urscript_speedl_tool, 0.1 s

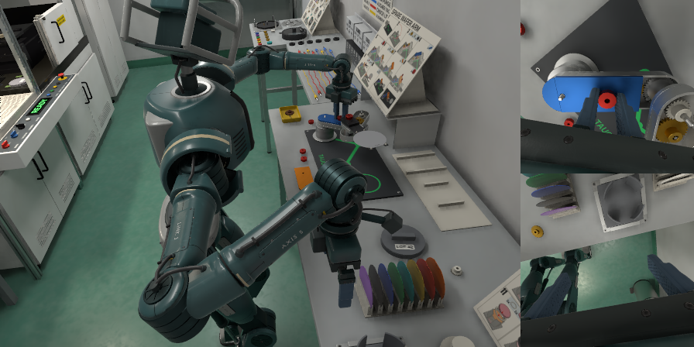R 90 574 450, 1 100 0, 8 0 -100, 110. L 245 733 1305, 1 100 -1, 73 -1 -69, 24. Base. Camera 837, -5 60 80, 100 9 0

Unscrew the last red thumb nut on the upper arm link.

speedl(in_tool([0.000, 0.000, 0.000, 0.00, 0.00, 0.00]), a=5) # right
rq_move(0) # right
speedl(in_tool([0.000, 0.000, 0.000, -0.01, 0.04, -2.06]), a=5) # left
rq_move(231) # left
set_base([0.000, 0.000, 0.00])
